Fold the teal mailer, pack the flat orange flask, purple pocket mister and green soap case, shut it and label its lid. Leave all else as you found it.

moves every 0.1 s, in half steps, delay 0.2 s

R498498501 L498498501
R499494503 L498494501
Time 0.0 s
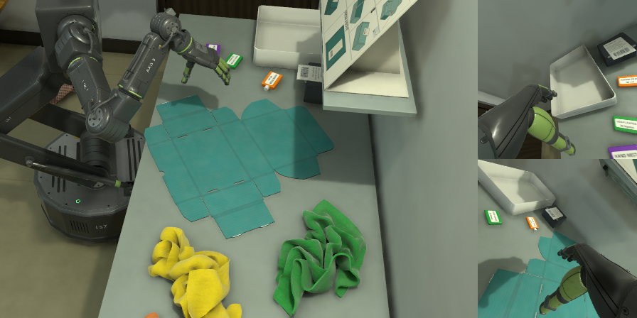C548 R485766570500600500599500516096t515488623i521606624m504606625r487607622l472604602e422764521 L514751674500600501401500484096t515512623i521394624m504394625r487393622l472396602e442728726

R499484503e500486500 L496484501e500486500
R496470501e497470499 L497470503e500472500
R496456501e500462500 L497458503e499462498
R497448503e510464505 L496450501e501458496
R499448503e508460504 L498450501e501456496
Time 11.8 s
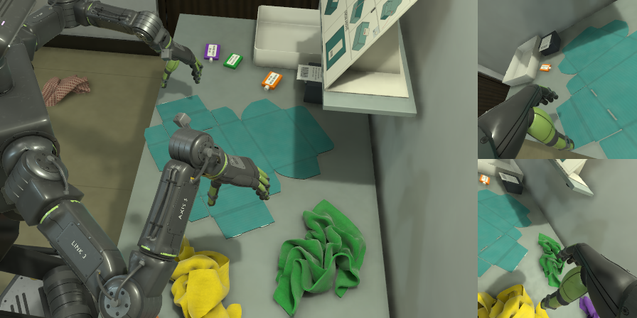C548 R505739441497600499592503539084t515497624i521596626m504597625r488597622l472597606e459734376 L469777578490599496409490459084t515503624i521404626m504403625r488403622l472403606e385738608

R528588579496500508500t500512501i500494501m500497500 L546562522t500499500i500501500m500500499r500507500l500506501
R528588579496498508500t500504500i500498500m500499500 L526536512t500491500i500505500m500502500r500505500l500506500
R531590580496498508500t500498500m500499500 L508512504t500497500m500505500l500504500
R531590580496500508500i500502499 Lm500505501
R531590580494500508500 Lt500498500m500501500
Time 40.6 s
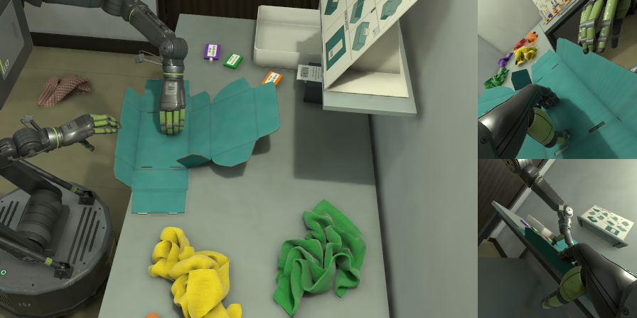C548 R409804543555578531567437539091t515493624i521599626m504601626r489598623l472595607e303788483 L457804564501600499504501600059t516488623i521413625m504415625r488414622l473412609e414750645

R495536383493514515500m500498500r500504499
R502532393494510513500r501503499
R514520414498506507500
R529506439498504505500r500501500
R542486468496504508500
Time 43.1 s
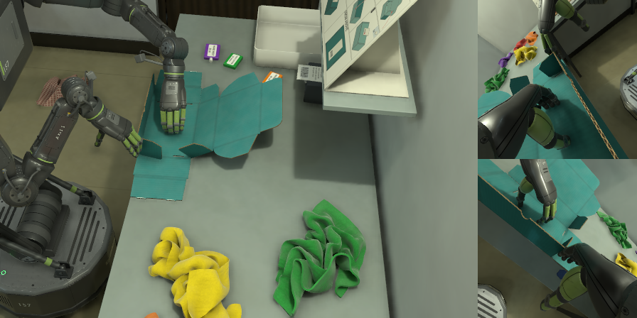C548 R424796529486599500599514498096t515492624i520604624m504601625r487602622l473600605e366793489 L458804564501600499504501600065t512498624i520421625m504417624r488414622l473412609e414750646

R521498541t500512500i499479503m500488500r500489500l500489504e535486498 Lt503490501i500497501m500499501
R531498551501492497500t500510500i500478503m500489500r500489500l500489503e547478494 Lt503489501
R532502544500490494500t500510500i503485501m500488500r500489500l500488501e536480489
R529506522500486487500t500512500i504496500m500488500r500489500l500494500 Lt503491500
R521510488502482480500t500510500i504500500m500489500r500489500l500495500 Lt503492500
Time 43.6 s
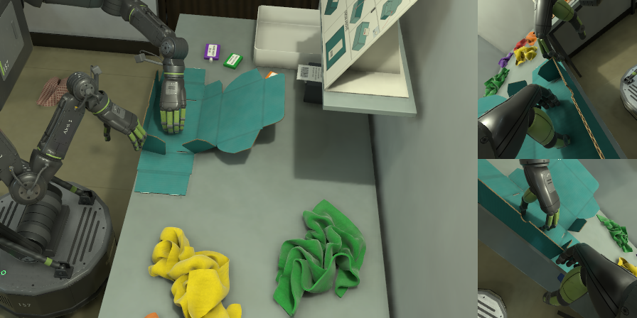C548 R428795535488599500599512499063t515505625i517578625m504588626r487589622l473587609e372790489 L458804564501600499504501600062t512497624i520423625m504417625r488414622l473412609e414750646

R514512461502480476500t500508500m500495500r500495500l500496500 Lt503493500
R505514447503480473500t500503500m500497500r500496500 Li501492500
R495518444503480473500t500500499i500501500e410500426
R487520445503482473500t500504499i500498500m500497499 Lt503496500m500499500
R473512442507488476500t500501500i500501500m500499500 Lt503495501
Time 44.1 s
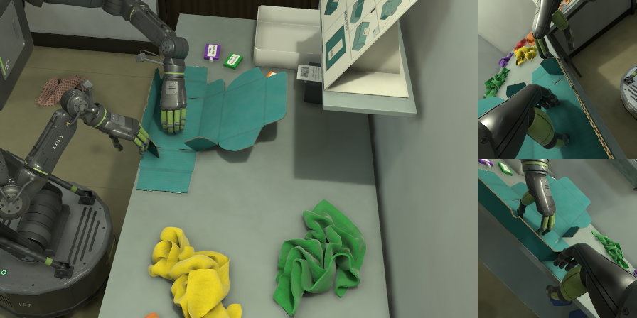C548 R433797528510600502599490514043t515517625i521574625m504576626r487577622l473578609e364789475 L458804564501600499504501600062t512495624i520421625m504416625r488414622l473412609e414750646

R448494431512498485500
R439488437523508492500
R456500460537514491500 Lt503495501m500498501
R477512483545520488500
R484518491549522489500
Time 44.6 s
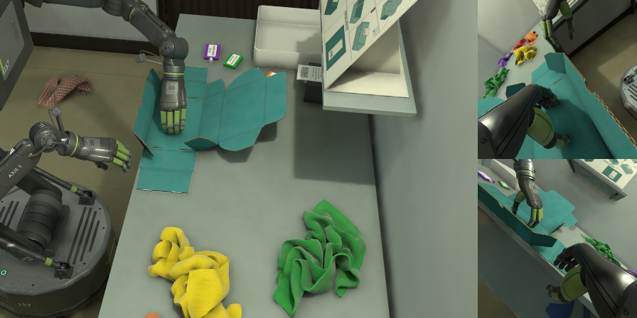C548 R423797512526595516595472514042t515518625i521575625m504575626r487576622l473578609e335781454 L458804564501600499504500600062t512496624i520420624m504417624r488414622l473412609e414750646

R485520493551522488500
R485520493550522486500
R485522495548522487500
R484522497548520487500
R484520497550520486500
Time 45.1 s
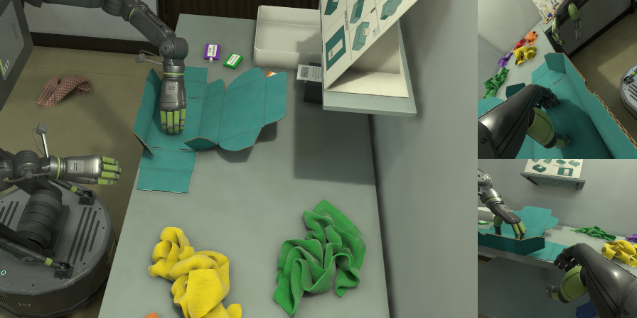C548 R418802511543576550590463479042t515518625i521575625m504575626r487576622l473578609e308779461 L458804564501600499504501600063t512496624i520420625m504417625r488414622l473412609e414750646

R486520496550522486500
R486522496548522487500
R485522499548520487500
R491526499548520487500
R503534501545518488500
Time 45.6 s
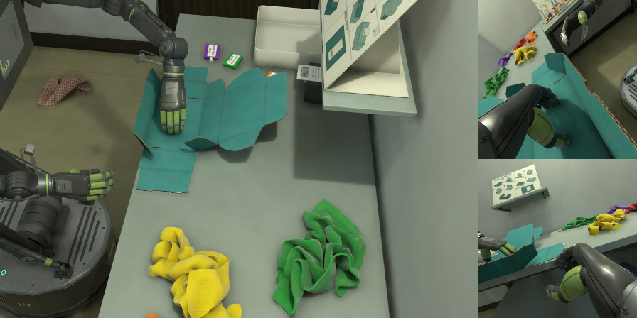C548 R414806511562541567579470446042t515518625i521575625m504575626r487576622l473578609e294780476 L458804564501600499504501600063t512496624i520420625m504417625r488414622l473412609e414750646

R522538503533514491500
R544536506516506497500 L492528501
R557526505
R559514505
R549496500494502496500
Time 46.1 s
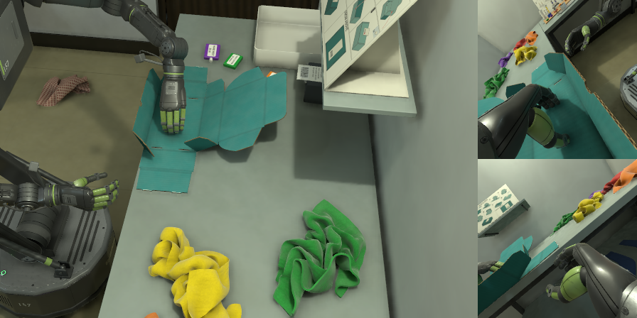C548 R419814511572515567569483430042t515518625i521575625m504575626r487576622l473578609e299786484 L458804564501600499504501600063t512496624i520419625m504417625r488414622l473412609e414750646

R526474489484504484500
R509462482475504477500
R503460484472504476500
R505464490474504473500
R507470495474504473500
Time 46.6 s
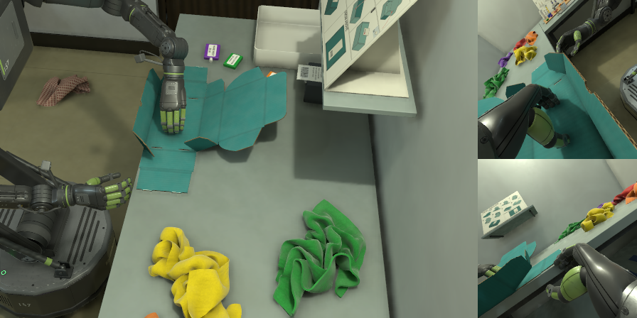C548 R428810509576515564564465432042t515518625i521575625m504575626r487576622l473578609e307790485 L458804564501600499504501600063t512496624i520419625m504417625r488414622l473412609e414750646

R510474499474504473500
R513474500475504473500
R522476503474502473500
R542476506472500476500
R560478507471498478500
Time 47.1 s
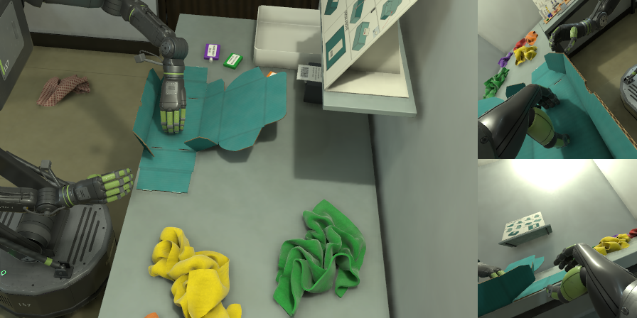C548 R430802508581510558549435442042t515518625i521575625m504575626r487576622l473578609e310792484 L458804564501600499504501600063t512496624i520419625m504417625r488414622l473412609e414750646

R564478507471498478500
R562476512475500477500
R558474520477502478500
R554472527479504478500
R550472533482504479500
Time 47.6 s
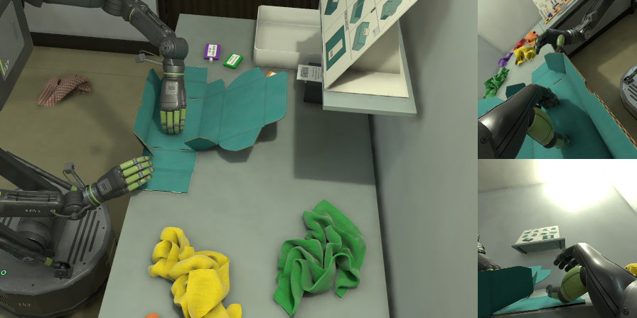C548 R446795511583506556532413463042t515518625i521575625m504575626r487576622l473578609e328796482 L458804564501600499504501600063t512496624i520419625m504417625r488414622l473412609e414750646

R544474540480502479500
R536478540476500481500
R526482537472496482500
R518486534469492483500
R513490530466494489500
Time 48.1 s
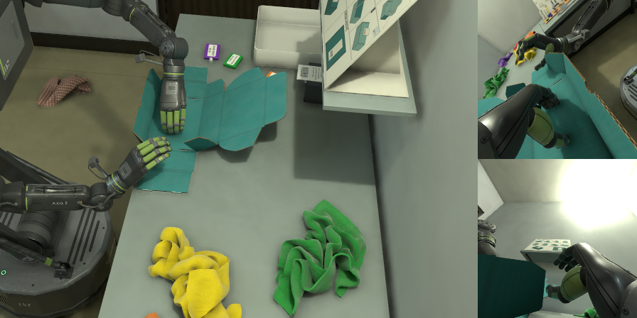C548 R458788521584501554513402482042t515518625i521575625m504575626r487576622l473578609e344797486 L458804564501600499504501600063t512496624i521419625m504417625r488414622l473412609e414750646

R506492530464496496500
R504494528462498501500
R503494527463500503500
R502498529463500503500
R502500529463500503500
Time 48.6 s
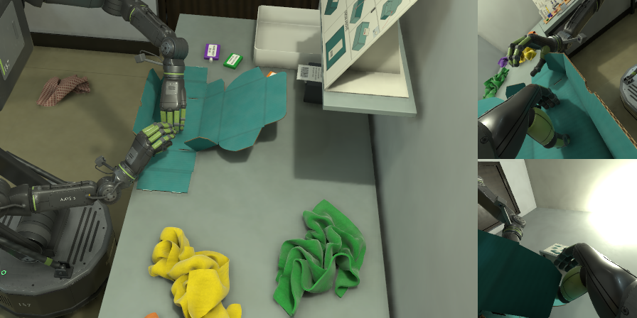C548 R460786530582514556507402516042t515518625i521575625m504575626r487576622l473578609e350794480 L458804564501600499504500600063t512496624i521419625m504417625r488414622l473412609e414750646

R502502529463500504500
R500504530463500504500t500501500
R500502525469500502500
hold
hold
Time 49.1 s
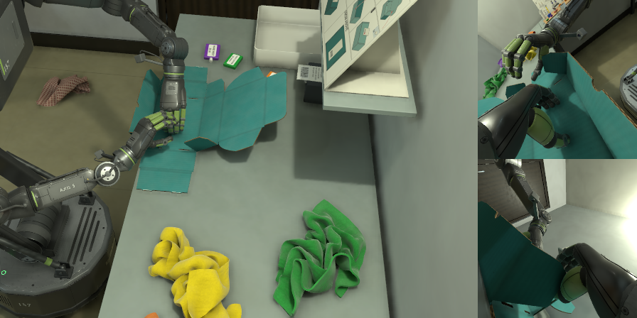C548 R460787538581535547509413549041t514519624i521575625m504575626r487576622l473578609e354789469 L458804564501600499504501600063t512496624i521419625m504417625r488414622l473412609e414750646

R500500500
Rt501500500
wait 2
R499500498
hold
Rt501499500
hold
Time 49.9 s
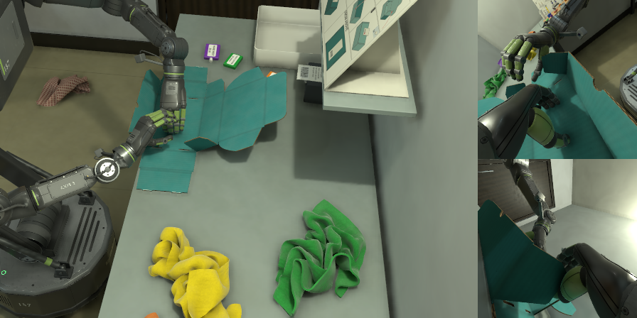C548 R460788538581537546509415552041t515519624i521575625m504575626r487576622l473578609e356788467 L458804564501600499504501600063t512496624i521419625m504417625r488414622l473412609e414750646

hold
R500498489515500499500t501488499i500510500m500511499r500510500l500510500
R500496477529500498500t501475499i500521500m500521500r500520500l500517498
R498496471535500498500t501474498r500516500
R498496471537500497500t500484499r500510499e480524545
R500500470537500497500t499499500l499503499
R501504472535500498500t499506501
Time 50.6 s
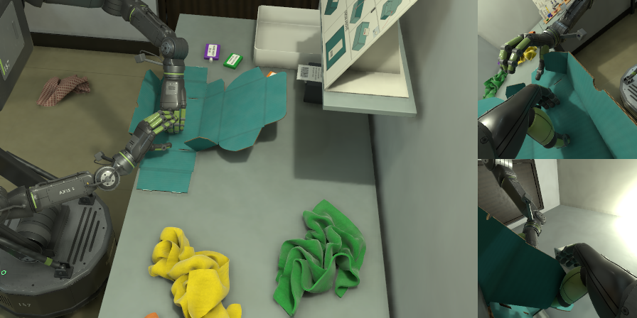C548 R460787534581528552508407536082t516496624i521594626m504593626r487593622l473594607e352791472 L458804564501600499504500600063t512496624i521419625m504417625r488414622l473412609e414750646

R499504473535502496500
R498504471535502498500
R496506470535504503500
R491508469533506510500
R487512469533506514500
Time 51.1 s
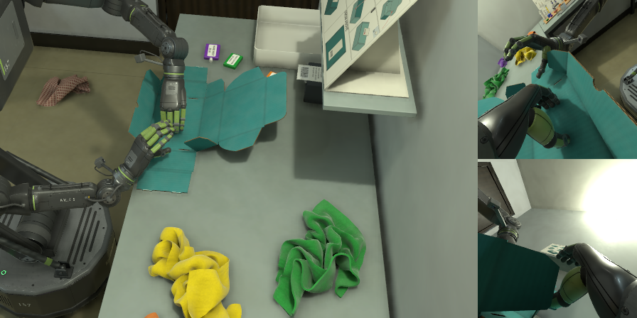C548 R459787527582507557506400503084t515497624i521596625m504595626r487596621l472597606e350796483 L458804564501600499504501600063t512496624i521419625m504417625r488414622l473412609e414750646

R481514464531506517500
R468520458526502520500
R454528453523498524500
R444532456522496526500
R437532467525496527500
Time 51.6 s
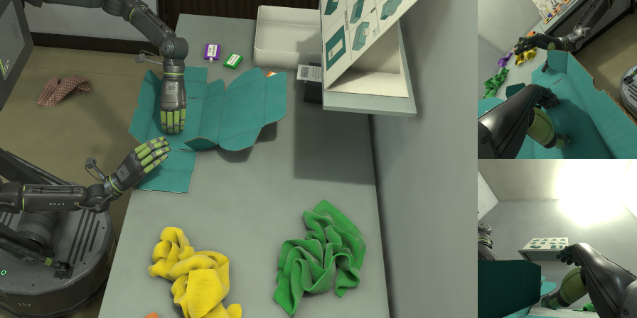C548 R454790517584502554519406473084t515497624i521596625m504596626r487596621l472597606e340797486 L458804564501600499504501600063t512496624i521419625m504417625r488414622l473412609e414750646

R425528486530496532500
R413522507535496539500
R407514524533492539500
R410506538525486536500
R425490563506472523500
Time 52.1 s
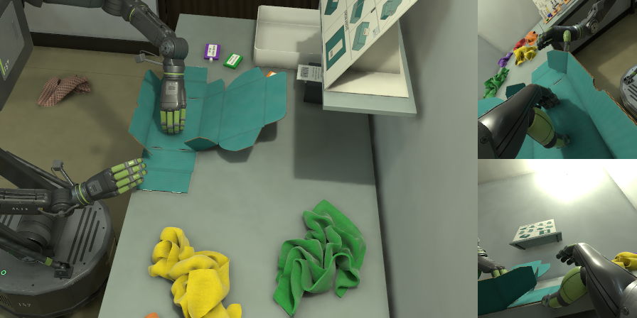C548 R435798511580511559546426452083t515498624i521596625m504596626r487596621l472597606e316793483 L458804564501600499504501600063t512496624i521419625m504417625r488414622l473412609e414750646

R441472585487458507500
R452464598478452497500
R461460601475450496500
R486454598473452503500
R514452593472456510500
